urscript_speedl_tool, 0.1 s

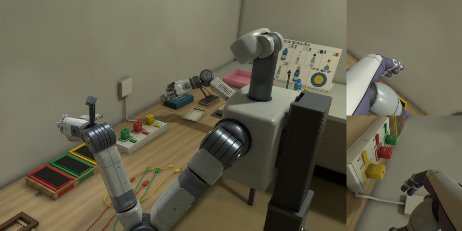R 5 740 1728, -74 56 38, -54 -15 -83, 69, tips 15 5 124, 23 88 126, 6 89 125, -10 40 66, -22 40 59. L -274 551 1087, 5 20 98, 99 -12 -3, 96, tips 15 12 123, 21 -106 124, 4 -106 125, -13 -107 122, -28 -104 102. Base. Camera 894, 2 44 90, 100 -5 0

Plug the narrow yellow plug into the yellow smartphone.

speedl(in_tool([0.000, 0.000, 0.000, 0.00, 0.00, 0.00]), a=5) # right
rq_move(73) # right
set_thumb([0.000, 0.000, 0.000]) # right
set_index([0.000, 0.000, 0.000]) # right
set_middle([0.000, 0.000, 0.000]) # right
set_ring([0.000, 0.000, 0.000]) # right
set_little([0.000, 0.000, 0.000]) # right
speedl(in_tool([0.000, 0.000, 0.000, 0.00, 0.00, 0.00]), a=5) # left
rq_move(0) # left
set_thumb([0.000, 0.000, 0.000]) # left
set_index([0.000, 0.000, 0.000]) # left
set_middle([0.000, 0.000, 0.000]) # left
set_ring([0.000, 0.000, 0.000]) # left
set_little([0.000, 0.000, 0.000]) # left
set_base([-0.007, -0.273, 0.00])
